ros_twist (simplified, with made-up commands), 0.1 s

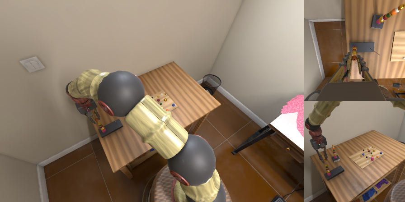R 518 450 213, 0 0 -100, 38 -92 0, 17. Base. Camera 49 184 977, 57 -11 -81, -18 -98 1

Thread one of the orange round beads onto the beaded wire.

twist: {linear: {x: 0.000, y: 0.003, z: -0.010}, angular: {x: 0.00, y: 0.00, z: 0.00}}
gripper: {position: 0.010}
cmd_vel: {linear: {x: 0.000, y: 0.000}, angular: {z: 0.00}}
